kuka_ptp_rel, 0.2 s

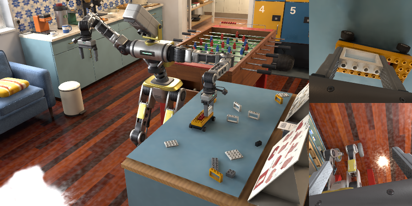R joints -19 134 39 103 -47 92 -144, 377 -272 1141, 0 0 -100, 0 -100 0, 110. L joints 102 101 -102 102 -92 90 91, 305 528 906, 0 0 -100, 100 -2 0, 63. Torso joints 374. Base. Camera 1738 1110 1743, -75 -49 -45, -53 85 -5

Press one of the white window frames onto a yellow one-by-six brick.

R: PTP_REL {A1 -0.09, A2 0.11, A3 0.02, A4 0.01, A5 0.02, A6 -0.09, A7 0.06}
L: PTP_REL {A1 -0.08, A2 0.05, A3 0.04, A4 -0.01, A5 -0.10, A6 -0.16, A7 -0.14}
L: GRIP(53.1)
